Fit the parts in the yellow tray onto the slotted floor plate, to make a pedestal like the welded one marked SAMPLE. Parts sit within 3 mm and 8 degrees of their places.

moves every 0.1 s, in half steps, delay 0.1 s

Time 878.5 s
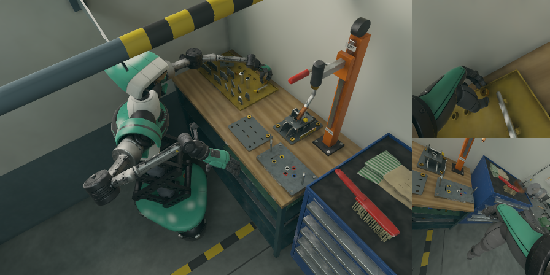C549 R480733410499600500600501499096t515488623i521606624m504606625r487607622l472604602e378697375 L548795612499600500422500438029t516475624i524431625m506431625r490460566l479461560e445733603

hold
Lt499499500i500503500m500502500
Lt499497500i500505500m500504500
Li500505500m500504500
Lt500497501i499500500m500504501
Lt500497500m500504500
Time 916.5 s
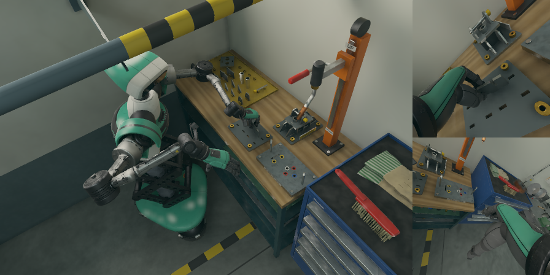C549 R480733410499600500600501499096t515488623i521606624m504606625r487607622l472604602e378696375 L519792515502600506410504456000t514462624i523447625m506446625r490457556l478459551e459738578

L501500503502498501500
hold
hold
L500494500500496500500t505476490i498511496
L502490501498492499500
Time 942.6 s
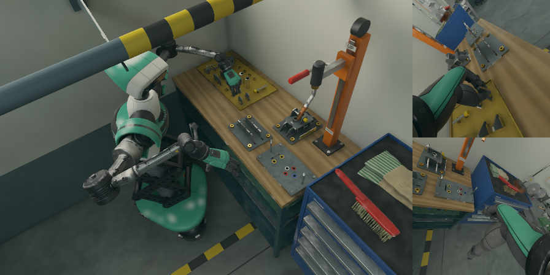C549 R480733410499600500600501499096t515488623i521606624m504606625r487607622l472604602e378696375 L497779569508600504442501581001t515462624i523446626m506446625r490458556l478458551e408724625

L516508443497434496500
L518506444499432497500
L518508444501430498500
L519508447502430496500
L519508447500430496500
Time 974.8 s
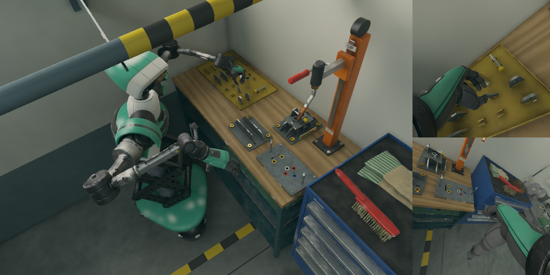C549 R480733410499600500600501499096t515488623i521606624m504606625r487607622l472604602e378696375 L506780597499600500414499448016t515468624i524438625m506437625r490460566l479461560e410726625

L497554501
L500548500t500498500i500501500m500502500
L500536500t500496500i500503500m500504500
L500524500
Lt500496500i500504500m500504500
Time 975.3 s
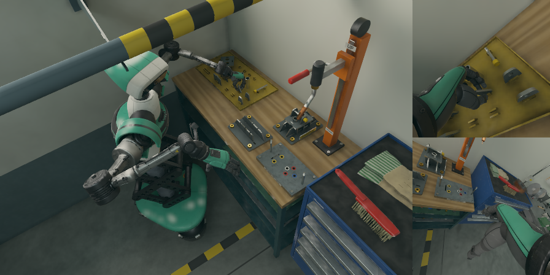C549 R480733410499600500600501499096t515488623i521606624m504606625r487607622l472604602e378696375 L505792597499600500414499448011t515466624i524440625m506440625r490460566l479461560e411728624

L500502500t500497500i500504500m500504500
Lt500497500i500504500m500504500
Lt500497500i500504500m500504500
Lt500501500i499501500m501500500
Lt501493498i499502499m500503499r500500499l500500499
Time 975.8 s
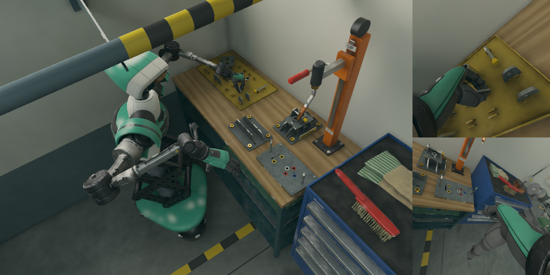C549 R480733410499600500600501499096t515488623i521606624m504606625r487607622l472604602e378696375 L506793597499600500414499448004t515463625i524444625m506444626r490460566l479461560e411729624

Lt502485495i498505498m499506497r500500497l500500497
L498496499t502480492i498508496m499509495l501500497
L498488499t502482493r500500497
L500478500i498510496m500510495r500500497l501499497
L500468500m499510495
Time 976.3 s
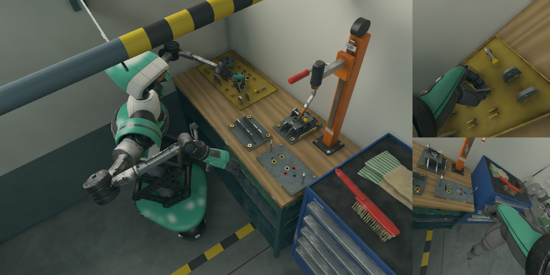C549 R480733410499600500600501499096t515488623i521606624m504606625r487607622l472604602e378696375 L505791596499600500414499448001t515460624i523444625m507445625r490460562l479461556e410728624

L500450500r500500497l500500498
L501434494i499509497r500499497l500500498
L503434463
L508446432501500498500e537500490
L513468410r500499498l500499498e558506480
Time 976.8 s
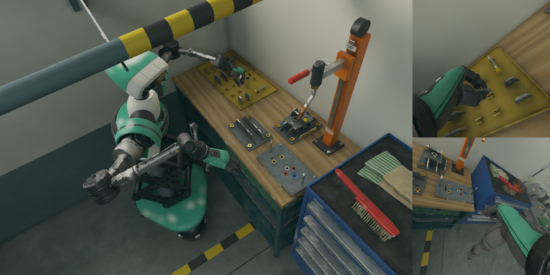C549 R480733410499600500600501499096t515488623i521606624m504606625r487607622l472604602e378696375 L506776589500600500414500448001t515461624i524445625m506445625r490459558l479460553e414726624

L514484399
L514492395500500500500
L514492395499500497500t501483493r499499499l500499499
L514492395
L514492395e576512445
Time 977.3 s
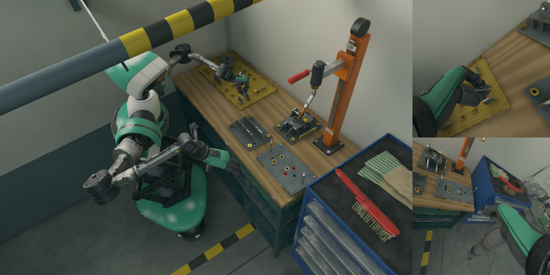C549 R480733410499600500600501499096t515488623i521606624m504606625r487607622l472604602e378696375 L510773561502600500415501448001t515461624i524445625m506445625r490458556l478459551e433732613

L513492396e572508438
L513492396501500498500e569508432
L513492396e565506426
L511494395e559506420
L511492395499500497500e553506415
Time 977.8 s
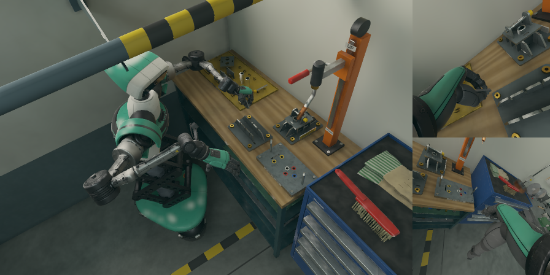C549 R480733410499600500600501499096t515488623i521606624m504606625r487607622l472604602e378696375 L514772533502600501415502448001t515461624i524445625m506445625r490458556l478459551e452734594

L513492396e548500412
L513494396e542498409
L513490396501500498500e535494406
L511492395e530494403
L511496400500500496500e521494407
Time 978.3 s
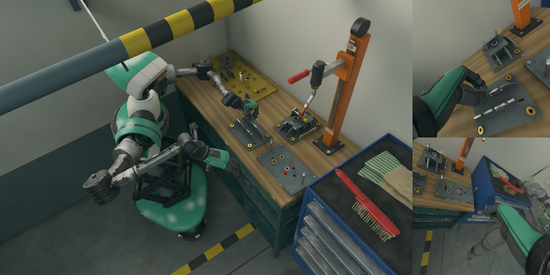C549 R480733410499600500600501499096t515488623i521606624m504606625r487607622l472604602e379696375 L518770504504600501415504448001t515461624i524445625m506445625r490458556l478459551e463733569

L510522411e510504415
L508548428
L505574460
L502582488
L499566502
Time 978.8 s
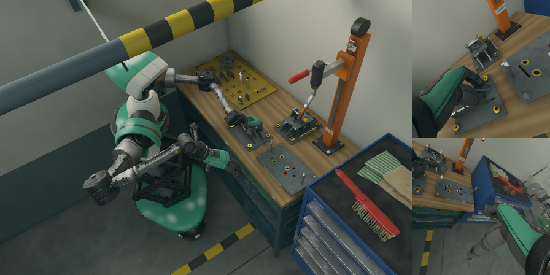C549 R480733410499600500600501499096t515488623i521606624m504606625r487607622l472604602e378696375 L520784489505600502415505447001t515461624i524445625m506445625r490458556l478459551e463738553

L499542502
L499522502
L500510500
hold
L499500502
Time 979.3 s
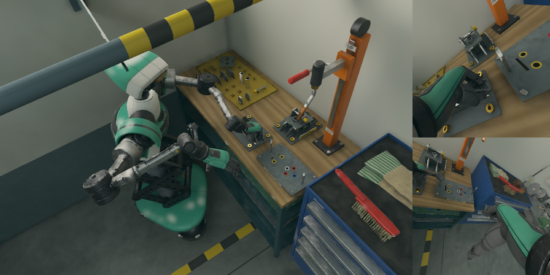C549 R480733410499600500600501499096t515488623i521606624m504606625r487607622l472604602e378696375 L521790489505600501415505448001t515461624i524445625m506445625r490458556l478459551e462741553

hold
hold
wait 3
L496500503499502502500
L493502505498506504500
L492504507498508504500
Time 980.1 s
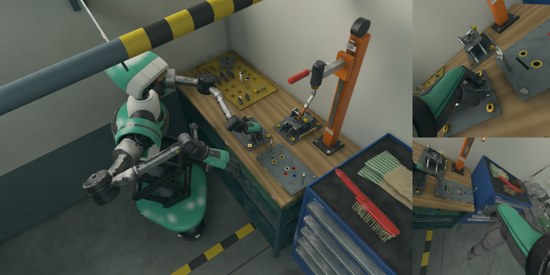C549 R480733410499600500600501499096t515488623i521606624m504606625r487607622l472604602e378696375 L520790490504600500414504449001t515461624i524445625m506445625r490458556l478459551e462742555

L493504505497506501500
L495504502e502496510
L497504501
L499504502
L501504503
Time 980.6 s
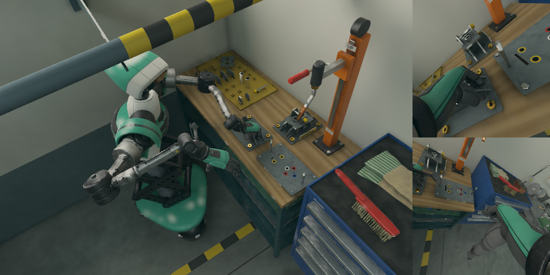C549 R480733410499600500600501499096t515488623i521606624m504606625r487607622l472604602e378696375 L519792490504600499412503452001t515461624i524445625m506445625r490458556l478459551e462742557

L503502504
L505502503
L505502503
hold
L500500500
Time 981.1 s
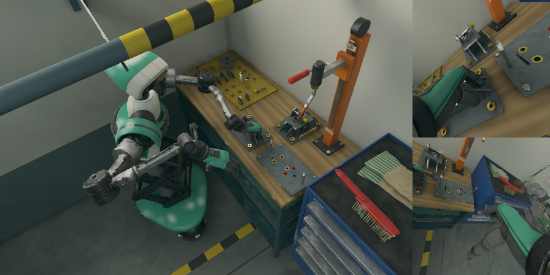C549 R480733410499600500600501499096t515488623i521606624m504606625r487607622l472604602e378696375 L519792491503600499413503452001t515461624i524445625m506445625r490458556l478459551e462742558

L496502498
L496506498
L496506498
L498506499
L498506499
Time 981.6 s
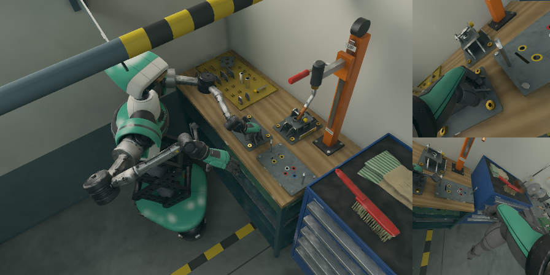C549 R480733410499600500600501499096t515488623i521606624m504606625r487607622l472604602e378696375 L519794491504600499413503452001t515461624i524445625m506445625r490458556l478459551e462743557

hold
hold
hold
Lt500492497i499505498m500505498
Lt501500500i500500501m500501500
Lt500501500i500499500m500499500
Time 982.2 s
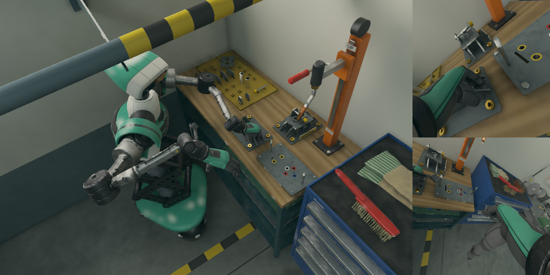C549 R480733410499600500600501499096t515488623i521606624m504606625r487607622l472604602e378696375 L519794490504600499413503452002t515462624i524444625m506445625r490458556l478459551e462743557

Lt500501500i500498500m500498500
Lt500502499i500498499m500498499
Lt500502500i500497500m500497500
Lt500502500i500498500
hold
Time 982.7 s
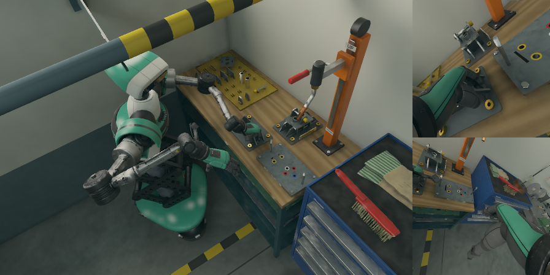C549 R480733410499600500600501499096t515488623i521606624m504606625r487607622l472604602e378696375 L519794490504600499412503452009t515464624i524441625m506441625r490458556l478459551e462743557

L500484500
L500460500
L497436510t500503500i500498500m500498500r500502503l500501501
L493418526r500501506l501502505
L489428551m500498500r500500505l500501504e503468551
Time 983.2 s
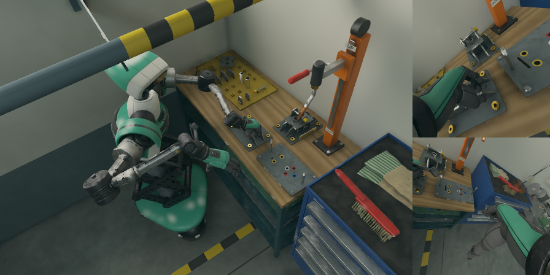C549 R480733410499600500600501499096t515488623i521606624m504606625r487607622l472604602e378696375 L518782493504600499413503452013t515467624i524439625m506439625r490460559l478460553e463738560

L481460580501500503500t500502501i499499500r500500503l500500504e493480580
L477486601r500500502l500501504e480496595
L475496609r500500502l501501504e468502601
L473500608501498503500r500500502e460500599
L472502607r500500502e453498595
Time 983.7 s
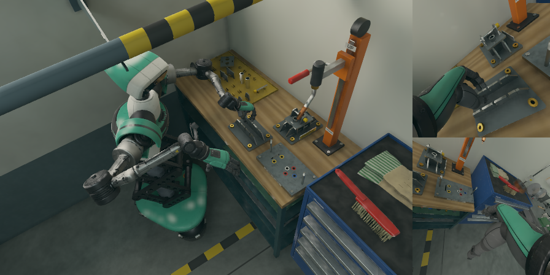C549 R480733410499600500600501499096t515488623i521606624m504606625r487607622l472604602e378697375 L512776518503600499413502451016t515469625i523438625m506438625r490459564l479461559e456736585

L473502608r500500502e446494591
L476502607e439492588
L474502606e433488582
L473502608501498503500e426482579
L474500606
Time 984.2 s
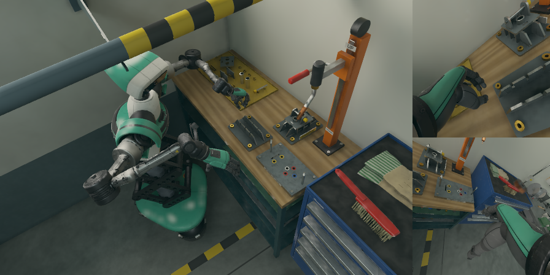C549 R480733410499600500600501500096t515488623i521606624m504606625r487607622l472604602e378697375 L505777547502600499413501450016t515469625i523438625m506438625r490459566l479461559e439733609

L474500606
L474500606
L474500606
L474500606
L473500608501498503500
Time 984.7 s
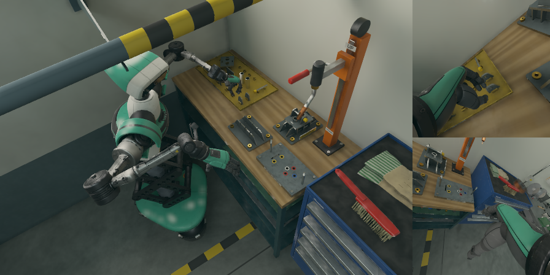C549 R480733410499600500600501499096t515488623i521606624m504606625r487607622l472604602e378697375 L497777576501600499413501450016t515469625i523438625m506438625r490459566l479461559e414727624

L473500608
L474500606
L474500606
L474500606
L474500606500498500500
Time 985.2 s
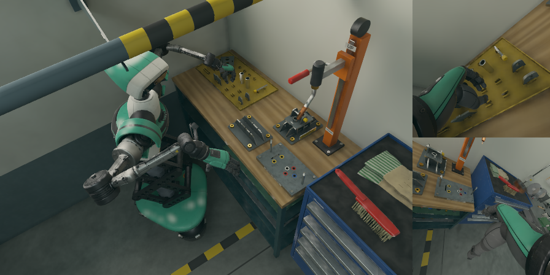C549 R480733410499600500600501499096t515488623i521606624m504606625r487607622l472604602e378697375 L490777605500600499414500450016t515469625i523438625m506438625r490459566l479461559e391718627

L474500606e444482496
L474500603502498501500e451488495
L475498600
L479502579
L486510549
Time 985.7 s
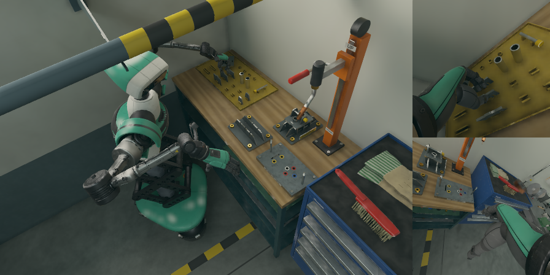C549 R480733410499600500600501499096t515488623i521606624m504606625r487607622l472604602e378696375 L484777631500600500414499449016t515469625i523438625m506438625r490459566l479461559e379713626

L494512524
L497508510
L500502504
L499500502
hold
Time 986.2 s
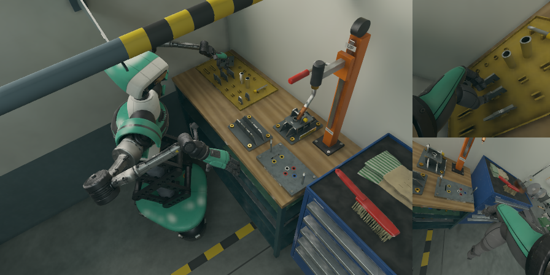C549 R480733410499600500600501499096t515488623i521606624m504606625r487607622l472604602e378696375 L483779635500600500414500448016t515469625i523438625m506438625r490459566l479461559e379713626

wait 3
L499524497499500502500
L498546495
L499556497
L501552498t500496500i500502500m500502500
L499538497t500494500i500505500m500505500
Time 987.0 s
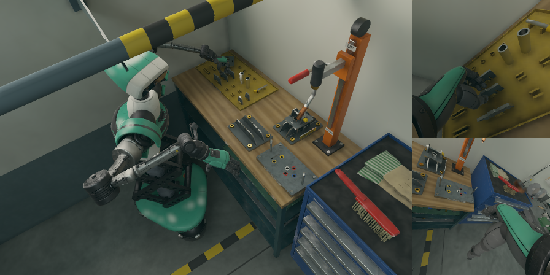C549 R480733410499600500600501499096t515488623i521606624m504606625r487607622l472604602e378696375 L482789634499600499414499448016t515469625i523438625m506438625r490459566l479461559e382714626

L500522500t500494500
Lt500494500i500505500m500505500
L500502500t500494500i500505500m500505500
Lt500499500m500502500
Lt501492497i499503498m500503498
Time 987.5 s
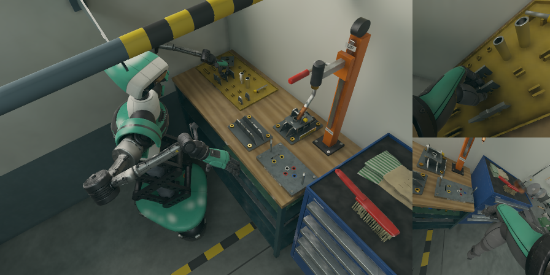C549 R480733410499600500600501499096t515488623i521606624m504606625r487607622l472604602e378696375 L482793634499600499414499448003t515462626i524444626m506444626r490459566l479461559e382715626

Lt502484493i499506497m500506496r500500497l500500498
Lt502478491i498509496m500508495l501500497
Lt502480492r500500497
L500494500i498510496m499509495r500500497l501499497
L500488500m499509496
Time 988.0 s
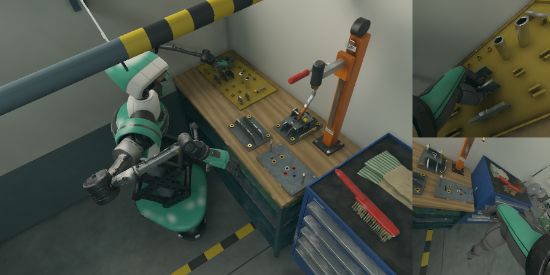C549 R480733410499600500600501499096t515488623i521606624m504606625r487607622l472604602e378696375 L482793634499600499414499448001t515460624i524444625m507444625r490459562l479461557e382715626

L500478500r500500497l500500498
L498468499r500499497l500500498
L499448497
L502434488500504500500r500499497l500499498
L510446454500516500500e494504499
